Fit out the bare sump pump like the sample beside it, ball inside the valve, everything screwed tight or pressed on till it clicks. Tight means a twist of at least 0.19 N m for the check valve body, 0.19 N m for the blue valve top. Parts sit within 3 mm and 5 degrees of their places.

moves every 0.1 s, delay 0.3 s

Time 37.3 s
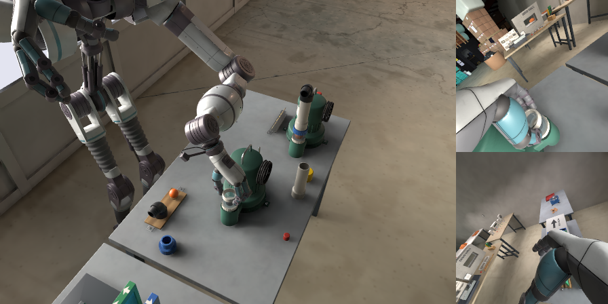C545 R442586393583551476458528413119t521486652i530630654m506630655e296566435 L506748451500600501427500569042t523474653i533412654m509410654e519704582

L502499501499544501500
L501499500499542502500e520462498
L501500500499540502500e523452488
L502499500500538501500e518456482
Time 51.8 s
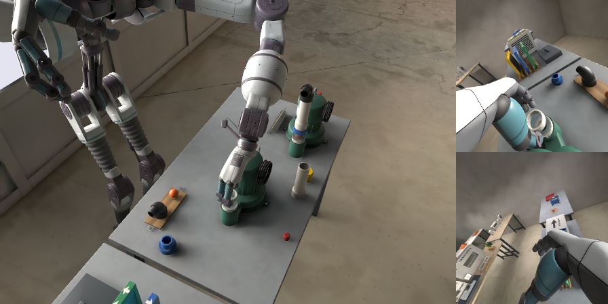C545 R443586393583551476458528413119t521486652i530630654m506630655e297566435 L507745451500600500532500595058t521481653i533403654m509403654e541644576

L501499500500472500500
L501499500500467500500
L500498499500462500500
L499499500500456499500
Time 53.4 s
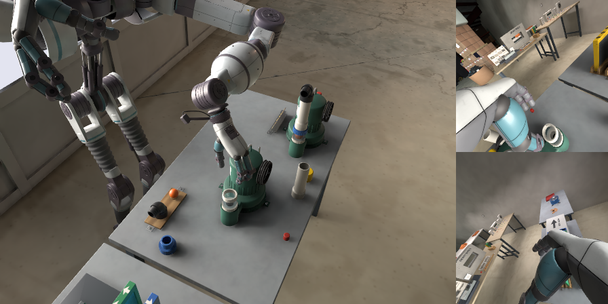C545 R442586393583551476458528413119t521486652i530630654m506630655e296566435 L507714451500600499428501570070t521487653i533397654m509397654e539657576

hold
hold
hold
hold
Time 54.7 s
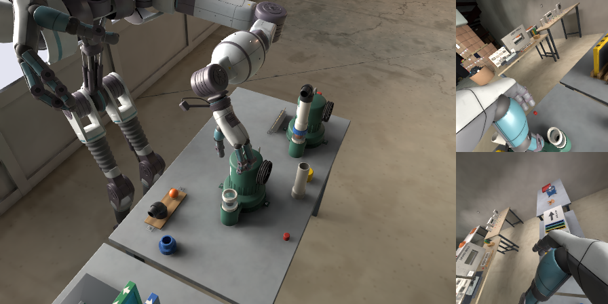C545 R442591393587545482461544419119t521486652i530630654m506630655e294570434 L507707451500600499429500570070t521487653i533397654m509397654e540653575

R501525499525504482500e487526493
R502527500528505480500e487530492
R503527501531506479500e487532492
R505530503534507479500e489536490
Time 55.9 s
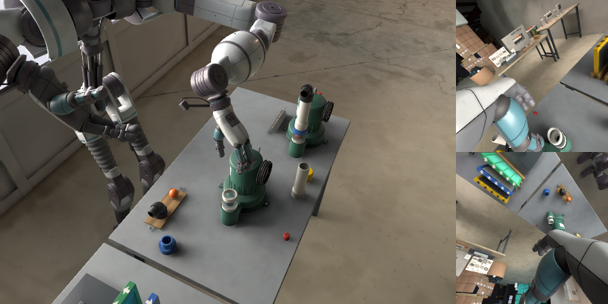C545 R450620394594487469526587542119t521486652i530630654m506630654e283611423 L507707451500600499429500570070t521487653i533397654m509397654e540654575

R526521503558510478500e518549485
R527518502558510479500e520546486
R527511502556510479500
R525507501554510480500
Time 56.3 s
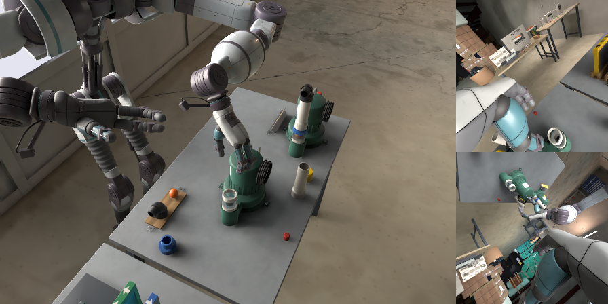C545 R458630394584493446554521581119t521486652i530630654m506630654e288631417 L507707451500600499429500570070t521487653i533397654m509397654e540654575

R523507499552509482500e526534488
R521507498550509482500e526530489
R519508497548510483500e526527490
R518512498547510484500e527526491
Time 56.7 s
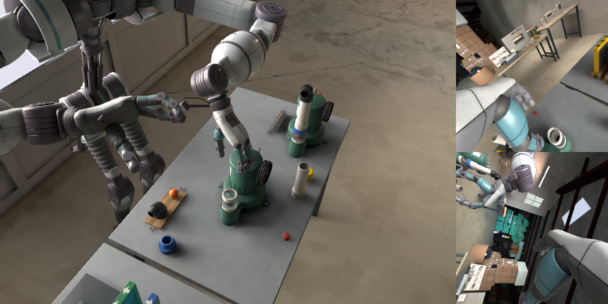C545 R468635394577519439560446559119t521486652i530630654m506630654e297646412 L507707451500600499429500570070t521487653i533397654m509397654e540653575

R517515500545510485500e528523491
R516519502544510486500e528522492
R515522504542510488500e529519492
R514525507540511490500e529517492
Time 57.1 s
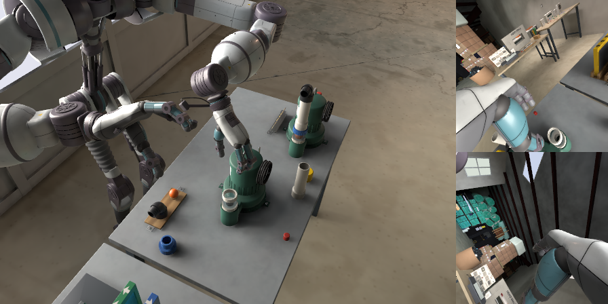C545 R476641394576541450548412501119t521486652i530630654m506630654e308656409 L507707451500600499429500570070t521487653i533397654m509397654e540653575

R512527510538511492500e530515493
R511528512536512493500e530512493
R509529514533512495500e529511494
R507529516530512496500e529510495
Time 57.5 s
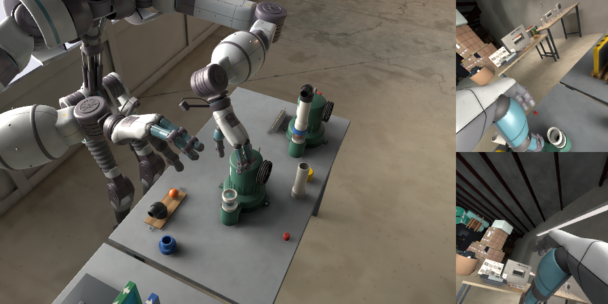C545 R482651397577554468531423445119t521486652i530630654m506630654e320663406 L507707451500600499429500570070t521487653i533397654m509397654e540654575

R505528517527512497500e528509495
R504527518524512499500e528507495
R503525519522511500500e527505496
R501522518519511501500e525503497
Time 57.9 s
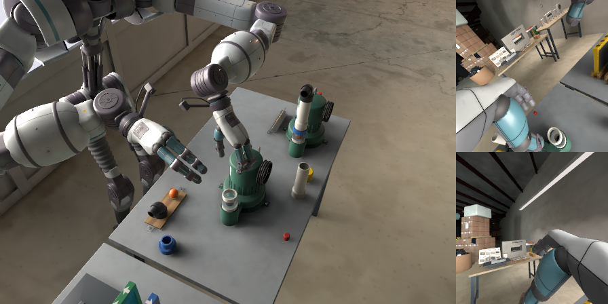C545 R485663404577560481515453413119t521486652i530630654m506630654e331667404 L507707451500600499429500570070t521487653i533397654m509397654e540653575

R499521517517510502500e522503497
R498520517515509502500e521503498
R497516515512509502500e519502498
R497513513510508503500e517500498
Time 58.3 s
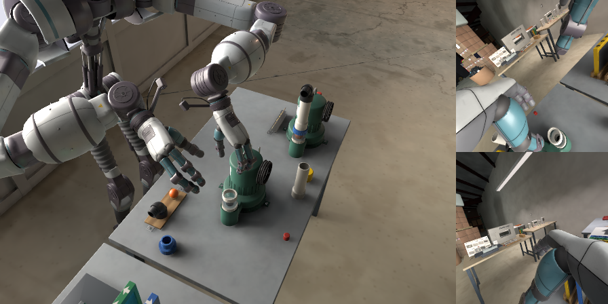C545 R485673412575565487501480402119t521486652i530630654m506630654e341669403 L507707451500600499429500570070t521487653i533397654m509397654e540653575

R497511512508507503500e515500498
R497510510506505502500e512500499
R497507508505504502500e509500499
R498505505504503502500e507500499
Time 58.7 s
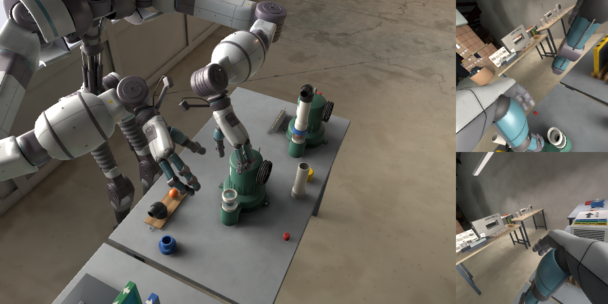C545 R483679418572569489490495401119t521486652i530630654m506630654e347670402 L507707451500600499429500570070t521487653i533397654m509397654e540653575

R499502503502502501500e505500499
hold
R500500501
hold
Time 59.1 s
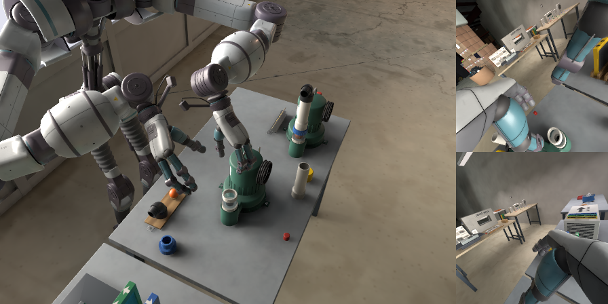C545 R482682420570571489485500401119t521486652i530630654m506630654e350670402 L507707451500600499429500570070t521487653i533397654m509397654e540653575

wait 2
Ri499500500m500495500
Ri497500500m500471496
Ri494500499m501439476
Ri493500499m502437452
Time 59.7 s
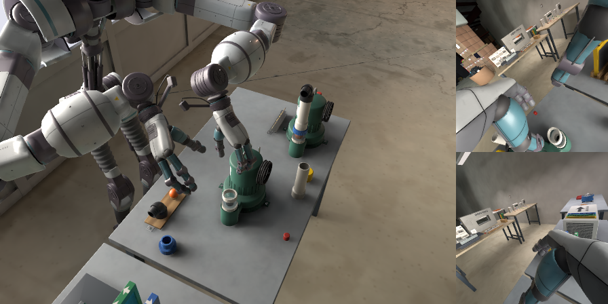C545 R482682420570571489485500401119t521486652i530630654m506630654e351670402 L507707451500600499429500570070t521487653i533397654m509397654e540654575

Rm502458448
Rm502483467
Rm501495488
Rm500498493
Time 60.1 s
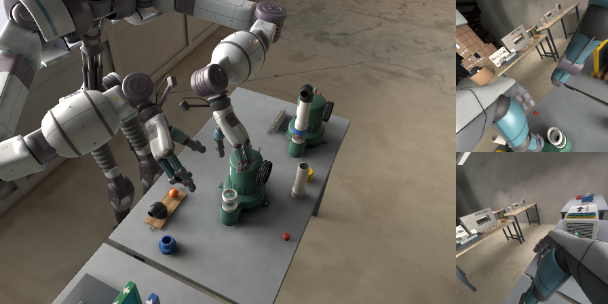C545 R482682420570571489485500401090t521486652i523629653m507563619e351670402 L507707451500600499429500570070t521487653i533397654m509397654e540654575

hold
Rt500501500i499492502m500500496
R501504498t500504501i500488502 L501500503499499500500
R502508496500501500500t500507501i500486501 L502500508497498499500
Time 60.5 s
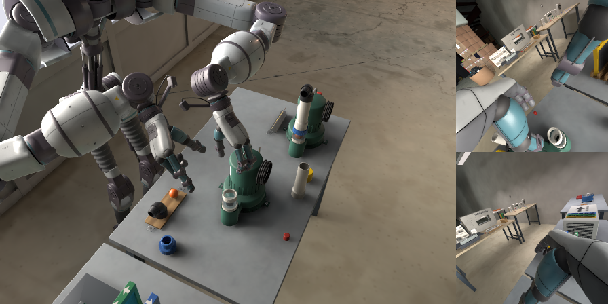C545 R482682420570571489485500401086t521486652i522629653m508555595e351670402 L507707451500600499429500570070t521487653i533397654m509397654e540654575

R501517497t500510501i500489500 L505500517494497499500
R499525501500502500500t500511501i500490500 L508500525490497498500
R495536507500503500500t500511500i500490500e496515506 L512500534486495498500e503509553
R491542514500504500500t500511500i500489500e496518508 L513501541484494497500e501511562
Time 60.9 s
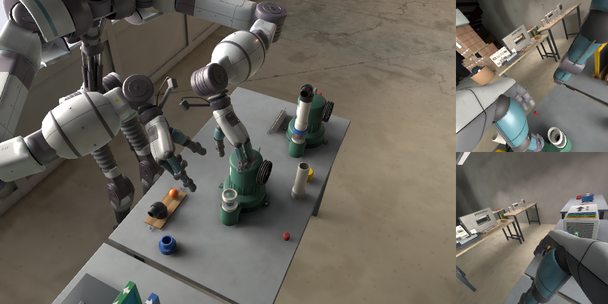C545 R483684419570571489484500401073t522492653i522615654m508555593e350671402 L507707453500600496427503569070t521487653i533397654m509397654e540655580

R486545521500504500500t500511500i500494500e495521509 L514501545483493497500e497512568
R481546526500504500500t500511500i500494500e495525511 L513503546482493497500e493514569
R479544530500504500500t500510500e495526512 L513502545482493497500e489512570
R478542532500504500500i501489500m500500498e497526513 L513502545482494497500e485510569
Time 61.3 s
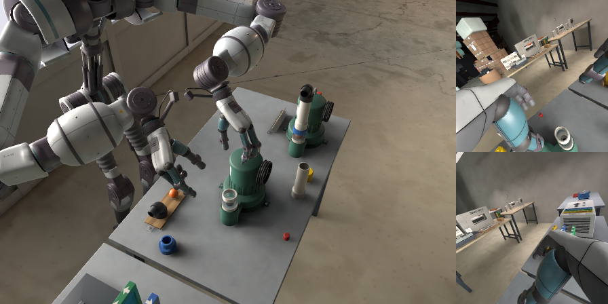C545 R480699422569571486480500402053t522506653i522603654m508555593e348679405 L512707467505597477423518561070t521487653i533397654m509397654e540659603

R478540534500504500500t500499500i500499500m500499500e498526514 L514502545482494497500e482508567
R477541535500504500500t499500500e498528515 L514504545482493497500e479506564
R477539535500504500500t499502500i499504500m500500501e498528517 L514503544482493497500e477502560
R476538536500504500500e498528518 L513503543482493497500e476498555
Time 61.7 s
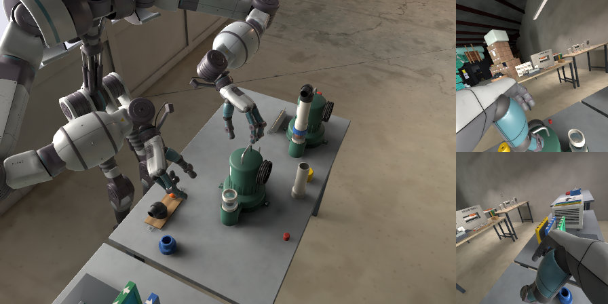C545 R471716434569570482475500403038t522516653i522595654m508555592e346689411 L518706484513588455419536547070t521487653i533397654m509397654e534663631

R475537537500504501500t500502500e498528519 L512503539484494497500
R475536537500504501500e498529521 L510503533487495497500
R476535537500504500500e498529522 L507502523490496498500
R476534537500504500500e490535530 L505503515494498499500
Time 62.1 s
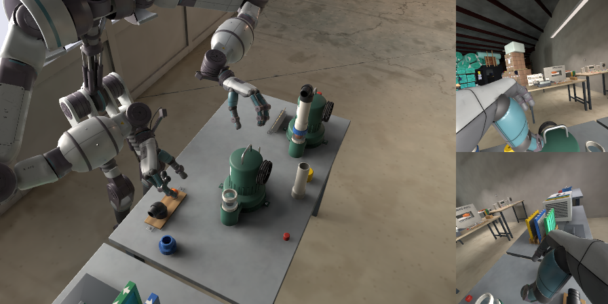C545 R461732449568570479470500405039t521517653i521598654m508554593e345700418 L523707501522574436417549528070t521487653i533397654m509397654e525663653

R476532537500503500500e479543542 L503501507497499499500
R475532538501503500500e470546553
R476529535500504500500e467541554
R480523531e470532551 L500499500
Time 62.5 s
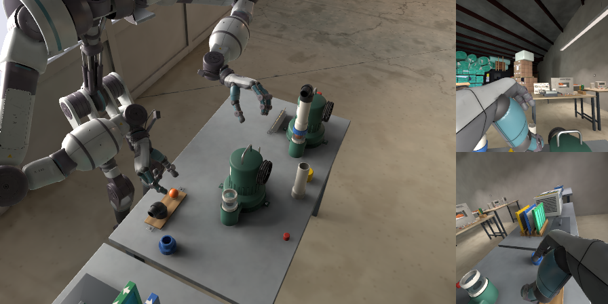C545 R451746463567570475465500406038t521517653i521598654m508554593e341714430 L526707509526565429418554519070t521487653i533397654m509397654e521661661

R486517523500502500500e476522540
R490513514e483514527 L500502500
R495506506500501500500e489507517
R497503503e492505513
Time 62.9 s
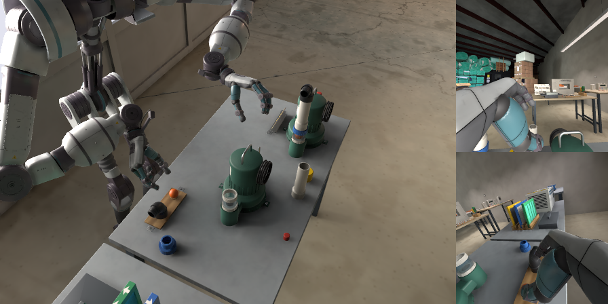C545 R442757477565571473462500408038t521517653i521598654m508554593e328728450 L526707510527564428418554518070t521487653i533397654m509397654e521661661

R500500501e493504511
Re493504510
hold
R500500501
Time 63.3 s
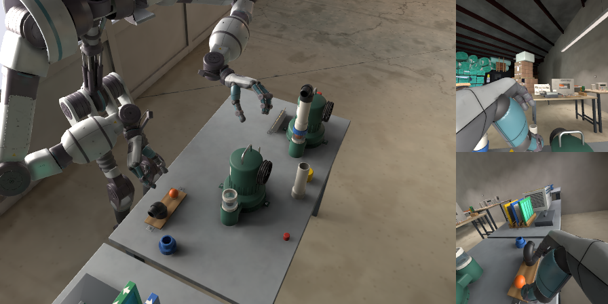C545 R440759480565571472460500408038t521517653i521598654m508554593e324731456 L526707510527564428418554518070t521487653i533397654m509397654e521661661

R500500500
hold
Ri500499500
R503504498t500504500i500496500e497503507
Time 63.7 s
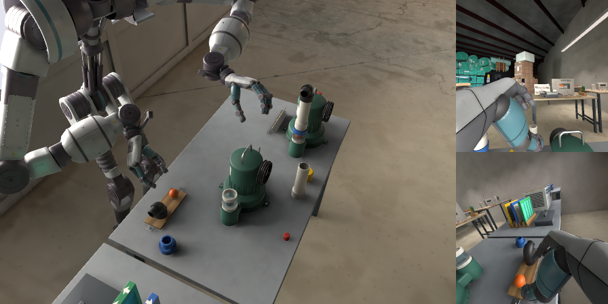C545 R440760480565571472460500408038t521517653i521598654m508554593e323731457 L526707510527565429418554518070t521487653i533397654m509397654e521661661

R507509496500501499500t500505500i500495500e494506516
R513517492t500505500i500495500e493510525
R519524489t500501500i500498500e495513531
R522528489499500500500t501512498i502488498m500500498e497516536
R522525490t500501500i500499500m500500499e499515538
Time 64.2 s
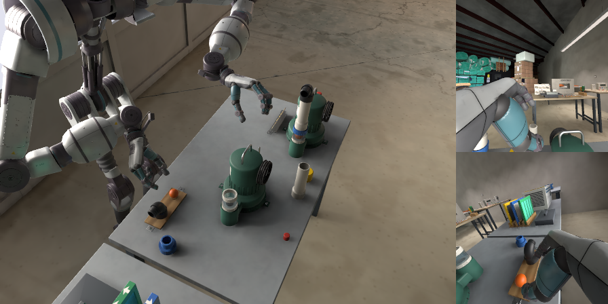C545 R443763478565570472460501409032t521522653i521594655m508554593e322733463 L526707510527564428418554518070t521487653i533397654m509397654e521661661

R516518492m500500501e500511528
R510511495t500496501m500500501
R504505498
hold
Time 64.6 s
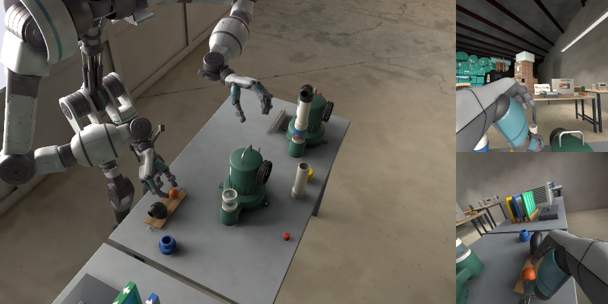C545 R451773474565570471459500409027t521525653i522590654m508554592e321739476 L526707510527564428418554518070t521487653i533397654m509397654e521661661

hold
hold
R500500500t500505500i500498500
Rt500508500i501494500
Rt500511499i501491500
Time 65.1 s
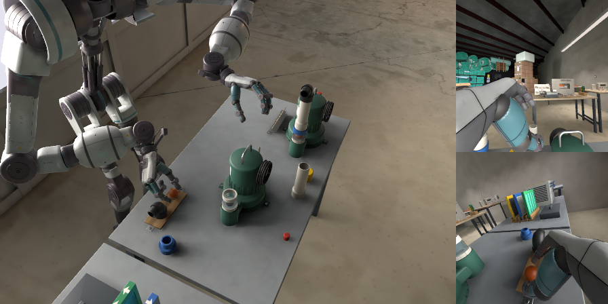C545 R452774473565570471460500409029t522524654i522592655m508554593e321740477 L526707510527565429418554518070t521487653i533397654m509397654e521661661

Rt500511499i501489500
Rt500499500i501489500
Rt500502499i500497499m500500499
Rt501509498i501494498m500500496
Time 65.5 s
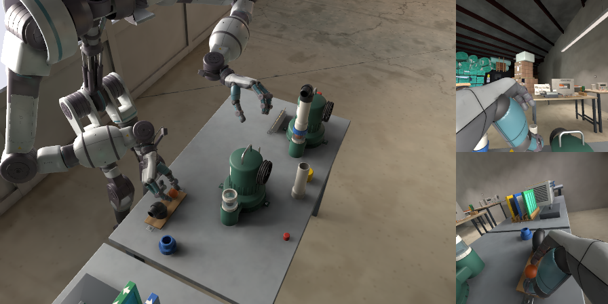C545 R452774473565570471460500409016t522533653i523585655m508554593e321740477 L526707510527565429418554518070t521487653i533397654m509397654e521661661

Rt501517496i501492497
R500499500t501515497m500500496
R501496500t501514497i502487497m500500496
R503491499m500500496
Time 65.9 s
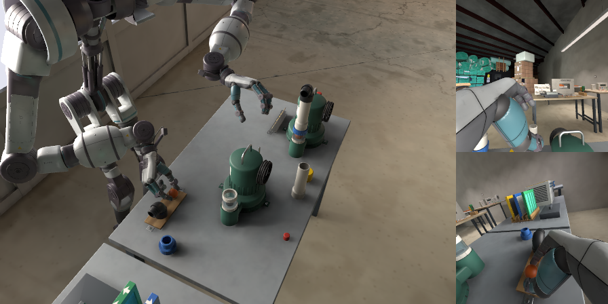C545 R452774473565570471460500409015t522533653i523584655m509554590e321740477 L526707510527565429418554518070t521487653i533397654m509397654e521661661

R507484497500499500500m500500496
R511477494500497500500m500500496e509499491
R518470491500496500500e514499486
R524465488500495500500m500500496e520499483
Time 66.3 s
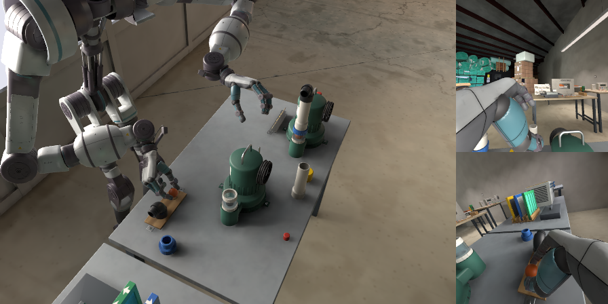C545 R453771473565570471460500408015t521534653i523584655m509554585e322740477 L526707510527564429418554518070t521487653i533397654m509397654e521662661

R530463485500494500500e526499482
R534464483500493500500e529499480
R537466482500493500500m500501498e532498480
R538468481500493500500e534498480
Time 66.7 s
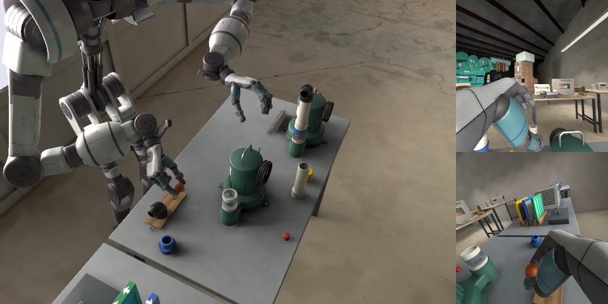C545 R463757469567570476466500406015t521534653i523584655m509555580e330740471 L526707510527564429418554518070t521487653i533397654m509397654e521661661

R540469480500493499500e535496480
R541473480500493500500e535495481
R543476479500493500500e536493482
R543481479500494500500e534492483
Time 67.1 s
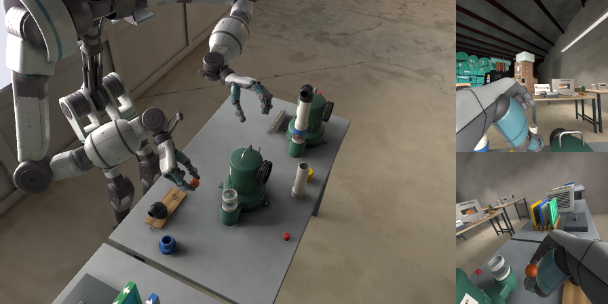C545 R478744462569570483475500403015t521534653i523584655m509556578e344739463 L526707510527565429418554518070t521487653i533397654m509397654e521662661

R540489480500494499500e529492485
R535495482500495499500e523493488
R527501487500496500500e517495492
R519503491500497500500e511496495
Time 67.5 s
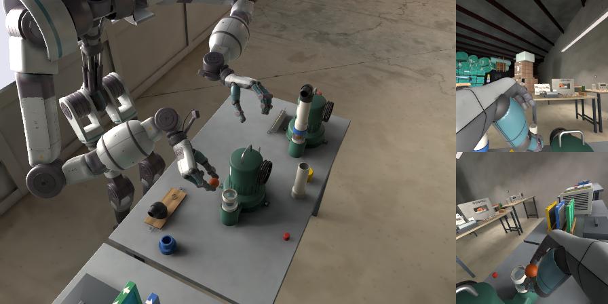C545 R496736454570570489484500401015t521534653i523584655m509556578e358736456 L526707510527564429418554518070t521487653i533397654m509397654e521661661

R510505495
R504506498
hold
hold
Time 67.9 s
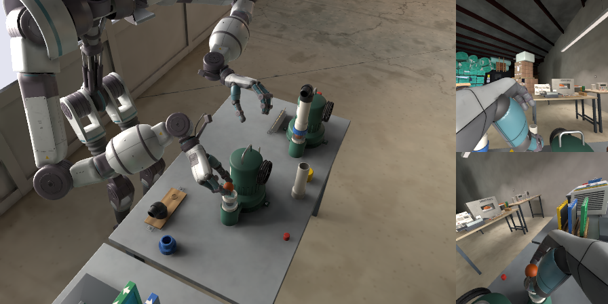C545 R505737450570571492488500401015t521534653i523584655m509556578e364734454 L526707510527565429418554518070t521487653i533397654m509397654e521661661

hold
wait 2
R500502500
R500503500
R500504501
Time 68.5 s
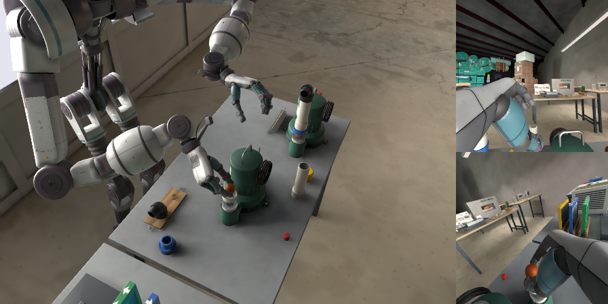C545 R505738450571570492488500401015t521534653i523584655m509556578e364734454 L526707510527565429418554518070t521487653i533397654m509397654e521661661

R500504502
R500505502
R500506502
R500507501
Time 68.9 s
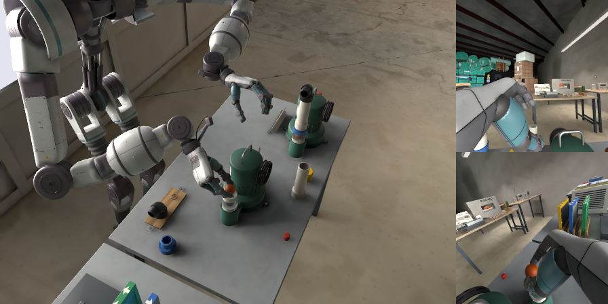C545 R505739450571570492488500401015t521534653i523584655m509556578e363735455 L526707510527565429418554518070t521487653i533397654m509397654e521661661

R500508501
R500507500t503513497
R500506500
hold
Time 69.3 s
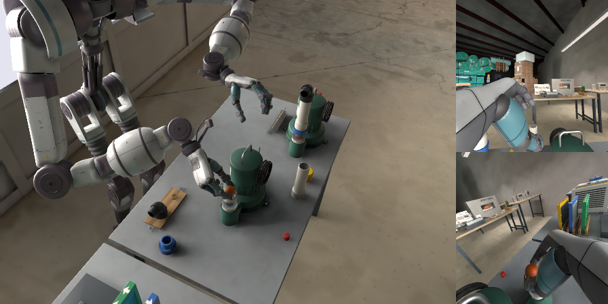C545 R505742450571570492488500401015t521534653i523584655m509556578e363735456 L526707510527565429418554518070t521487653i533397654m509397654e521661661

hold
R500500500
hold
Rt501510498i501490498 Lt500498500i500502500m500502500
